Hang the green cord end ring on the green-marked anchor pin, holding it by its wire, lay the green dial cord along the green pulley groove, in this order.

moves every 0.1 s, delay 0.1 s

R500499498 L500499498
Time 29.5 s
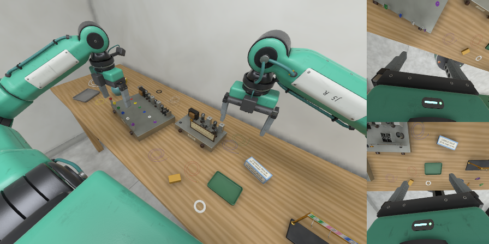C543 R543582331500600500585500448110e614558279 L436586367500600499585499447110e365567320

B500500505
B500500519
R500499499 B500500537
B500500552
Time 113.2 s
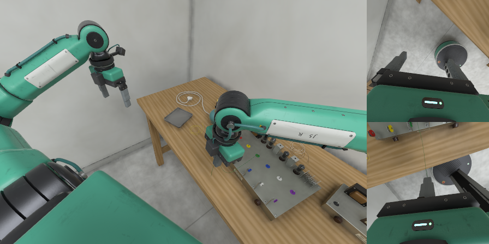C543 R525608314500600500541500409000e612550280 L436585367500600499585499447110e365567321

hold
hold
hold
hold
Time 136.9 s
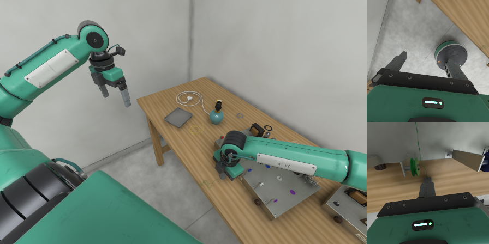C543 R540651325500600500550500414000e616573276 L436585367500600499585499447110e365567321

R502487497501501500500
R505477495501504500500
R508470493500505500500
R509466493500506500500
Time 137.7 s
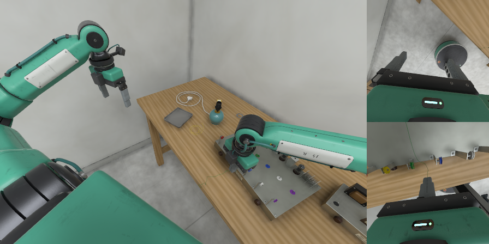C543 R547628323500600500542500409000e624560271 L436585367500600499585499447110e365567321

R517469508
R515470512
R513472515
R509477516
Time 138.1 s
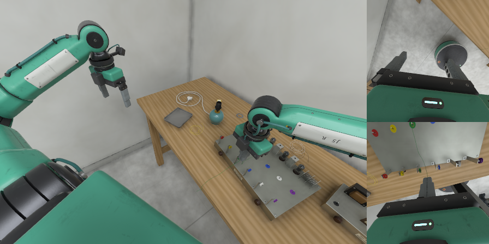C543 R554616328500600500542500409000e626554269 L436585367500600499585499447110e365567321

R504484515
R501491509
hold
hold
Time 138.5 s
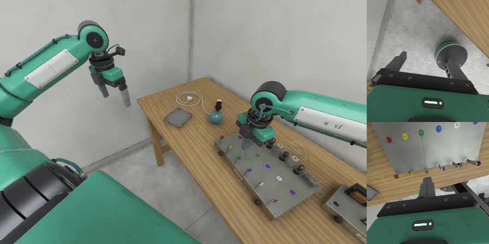C543 R555611332500600500542500409000e624552270 L436585367500600499585499447110e365567320

hold
hold
hold
hold
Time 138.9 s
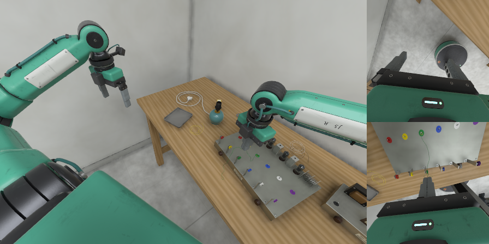C543 R555611332500600500542500409000e624552270 L436585367500600499585499447110e365567321

hold
hold
hold
hold
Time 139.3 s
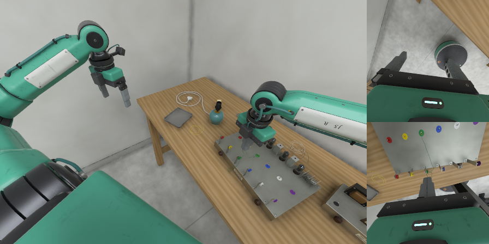C543 R555611332500600500542500409000e624552270 L436585367500600499585499447110e365567321

hold
hold
hold
hold
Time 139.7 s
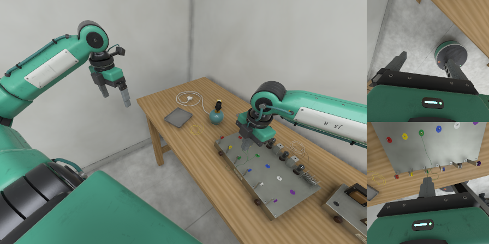C543 R555611332500600500542500409000e624552270 L436585367500600499585499447110e365567321

hold
hold
hold
hold
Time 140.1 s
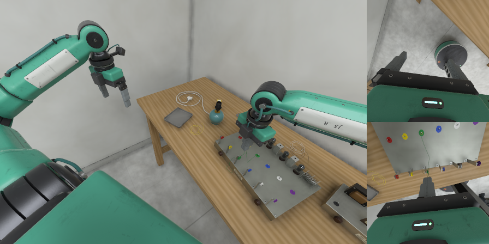C543 R555611332500600500542500409000e624552270 L436585367500600499585499447110e365567321

hold
hold
hold
hold
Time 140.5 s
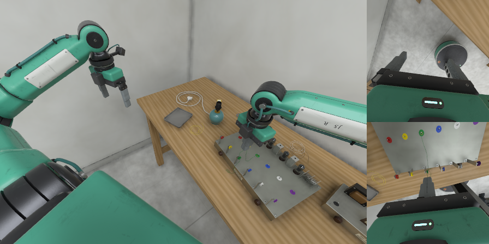C543 R555611332500600500542500409000e624552270 L436585367500600499585499447110e365567321

hold
hold
hold
hold
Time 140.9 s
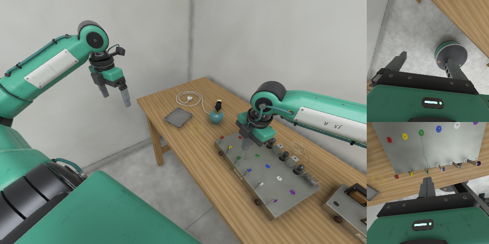C543 R555611332500600500542500409000e624552270 L436585367500600499585499447110e365567321

hold
hold
hold
hold
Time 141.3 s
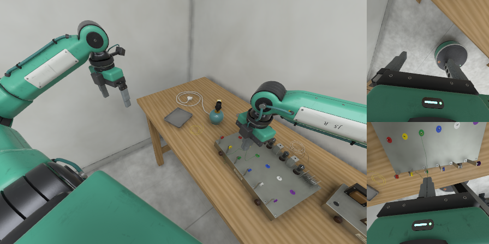C543 R555611332500600500542500409000e624552270 L436585367500600499585499447110e365567321

hold
hold
hold
hold
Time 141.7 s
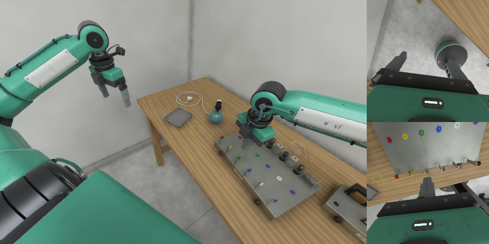C543 R555611332500600500542500409000e624552270 L436585367500600499585499447110e365567321

hold
hold
hold
hold
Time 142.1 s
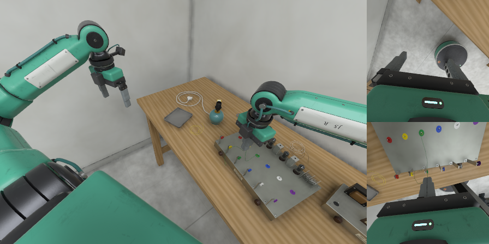C543 R555611332500600500542500409000e624552270 L436585367500600499585499447110e365567321

hold
hold
hold
hold
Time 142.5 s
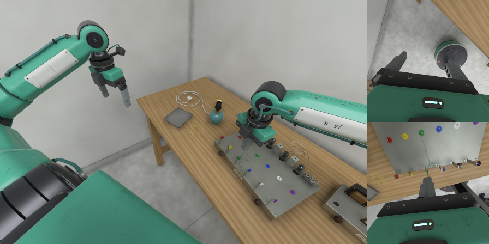C543 R555611332500600500542500409000e624552270 L436585367500600499585499447110e365567321

hold
hold
hold
hold
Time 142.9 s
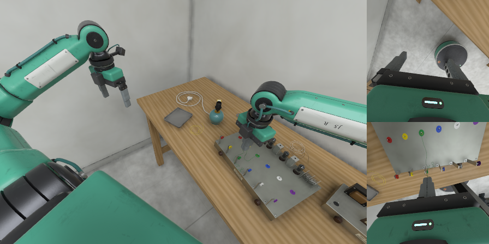C543 R555611332500600500542500409000e624552270 L436585367500600499585499447110e365567321

hold
hold
hold
hold
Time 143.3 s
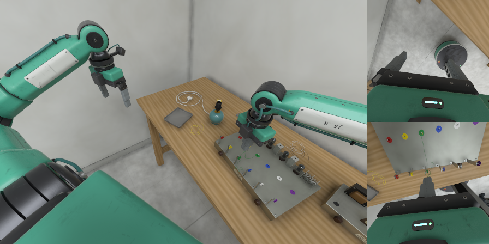C543 R555611332500600500542500409000e624552270 L436585367500600499585499447110e365567321

hold
hold
hold
hold
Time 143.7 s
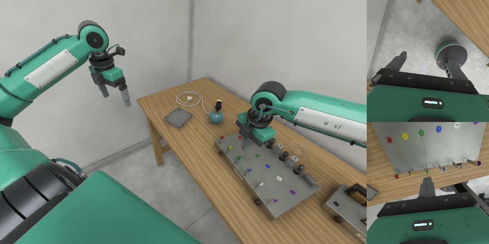C543 R555611332500600500542500409000e624552270 L436585367500600499585499447110e365567321

hold
hold
hold
R508499495
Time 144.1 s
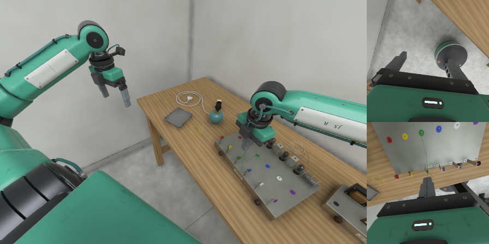C543 R555611332500600500542500409000e624552270 L436585367500600499585499447110e365567321

R515499491
R511502486
R501506482
R491510484
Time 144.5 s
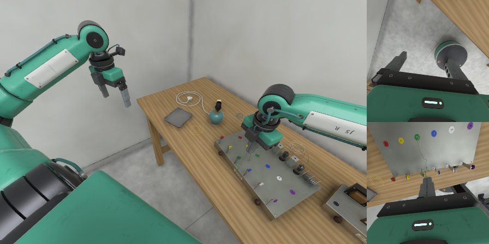C543 R558613327500600500542500409000e628552266 L436585367500600499585499447110e364567321

R485511488
R482512491e493504508
R483514492e493504508
R485516492
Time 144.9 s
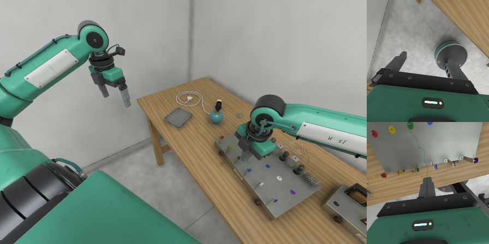C543 R550620323500600500542500409000e626554268 L436585367500600499585499447110e365567321

R487517493
R489516495
R491514496
R495508497
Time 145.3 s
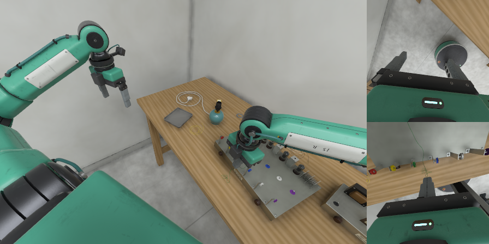C543 R546626322500600500542500409000e623558271 L436585367500600499585499447110e365567321

hold
hold
hold
hold
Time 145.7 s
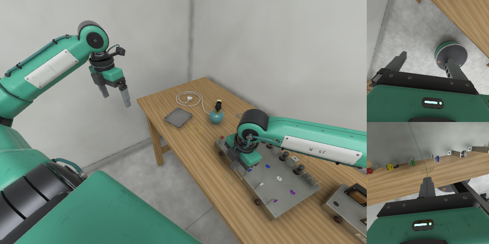C543 R546627322500600500542500409000e623559271 L436585367500600499585499447110e365567321

hold
hold
hold
hold
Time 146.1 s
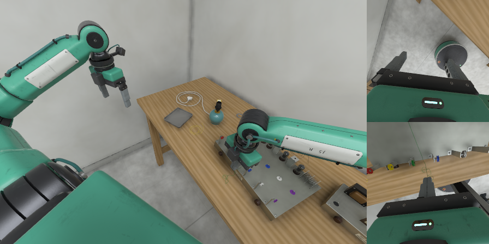C543 R546627322500600500542500409000e623559271 L436585367500600499585499447110e365567321

hold
hold
R505491501
R510482504
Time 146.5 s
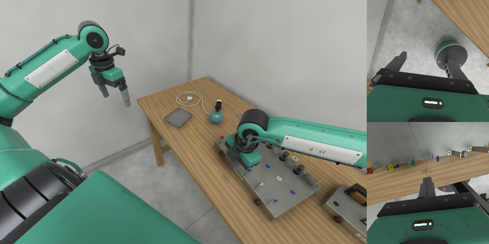C543 R546625322500600500542500409000e624558271 L436585367500600499585499447110e365567321

R512477505500501500500
R512477505
R512478508
R512480510
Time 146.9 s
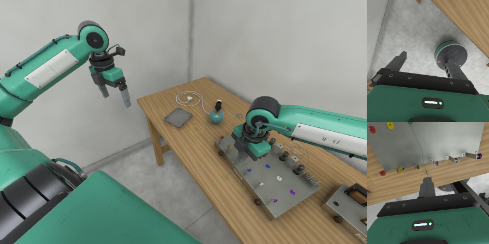C543 R552616325500600500541500409000e626553269 L436585367500600499585499447110e365567321

R509485512
R505490512
R501495511
R498499508
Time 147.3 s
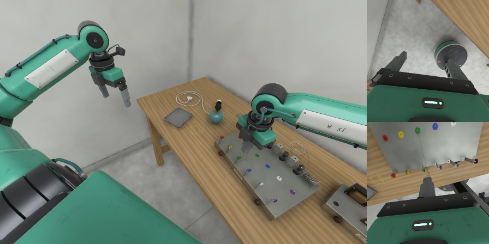C543 R554611331500600500541500409000e624551269 L436585367500600499585499447110e365567321

R497500504
hold
hold
hold
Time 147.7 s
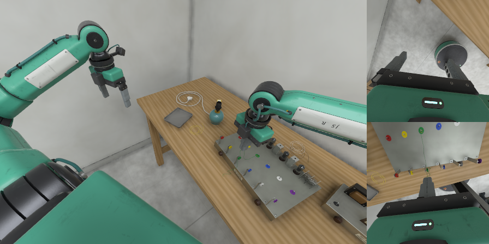C543 R553611332500600500541500409000e623551270 L436585367500600499585499447110e365567321

hold
R497504497
R493508495
R490509494
